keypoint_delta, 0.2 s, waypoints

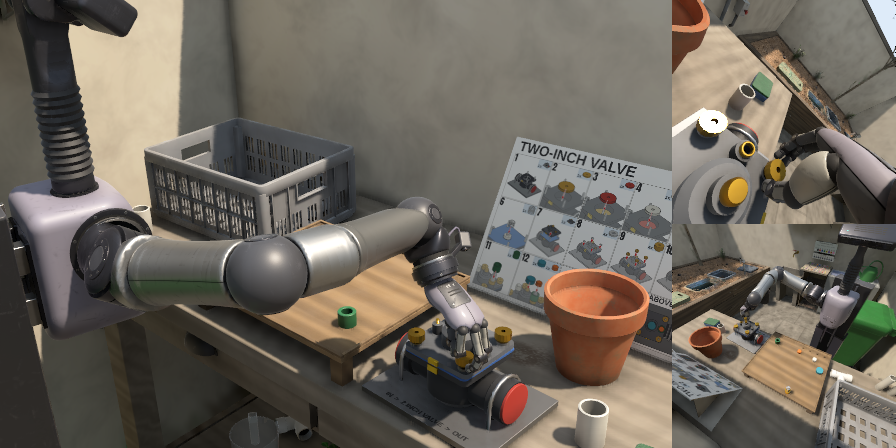R 155 645 931, 0 100 1, 52 1 -85, 26, tips 12 20 104, 20 59 105, 6 58 105, -8 34 54. Base. Camera 768, -2 42 91, 100 4 0

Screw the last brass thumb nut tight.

R499500502487500477515499523t500500500i500499500m500500500r500500500 B500500500
